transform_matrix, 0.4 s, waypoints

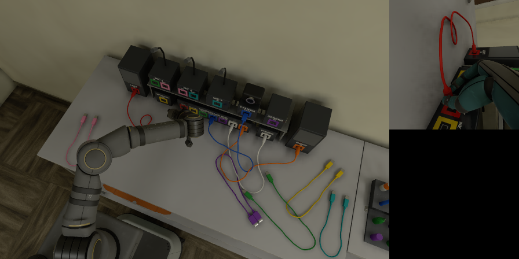R 615 -62 35, 56 -4 -83, 5 100 -1, 2, tips 13 29 104, 14 50 105, 6 38 52. Base. Camera 162 -315 1000, 39 17 -91, 37 -93 -1
matrix: -0.830 0.047 0.556 0.615 0.031 0.999 -0.038 -0.062 -0.557 -0.015 -0.830 0.035; gripper: 0.002; thumb: 0.013 0.029 0.104; index: 0.014 0.050 0.105; middle: 0.006 0.038 0.052
base: 0.000 0.000 0.000

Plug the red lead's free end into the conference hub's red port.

matrix: -0.829 0.050 0.558 0.626 0.033 0.999 -0.040 -0.063 -0.559 -0.014 -0.829 0.034; gripper: 0.000; thumb: 0.015 0.048 0.097; index: 0.016 0.032 0.097; middle: 0.006 0.038 0.053
